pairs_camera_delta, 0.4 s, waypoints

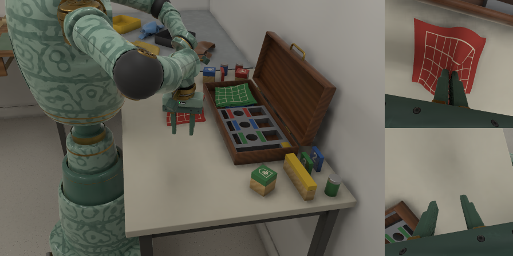R -28 6 1047, -2 83 56, -100 -7 7, 40. L -28 -123 1353, 0 83 56, 18 55 -82, 4. Base. Camera 1537, 1 -83 -56

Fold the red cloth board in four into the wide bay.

R: position x=+0 y=+0 z=+0 | L: position x=+3 y=-44 z=-33 rotation rx=+0.1 ry=-0.2 rz=+0.2 grip=+2 | base forward=+0 left=+0 turn_left=+0.0
